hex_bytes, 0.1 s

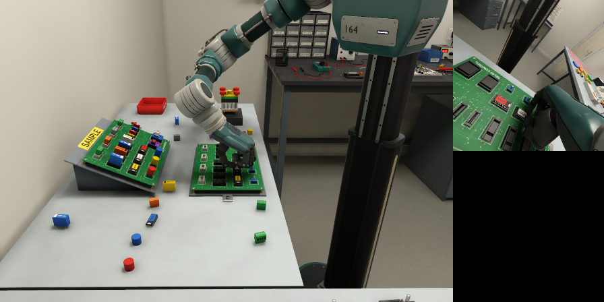R 33 428 774, 0 100 0, 100 0 -1, 0, tips 18 36 107, 19 53 108, 6 43 74, -10 40 66, -22 39 59. Base. Camera 456, 0 44 90, 100 -1 0

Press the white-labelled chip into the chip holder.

800800800800800800FFF80180F803800800800800800800800800800800800800800800800
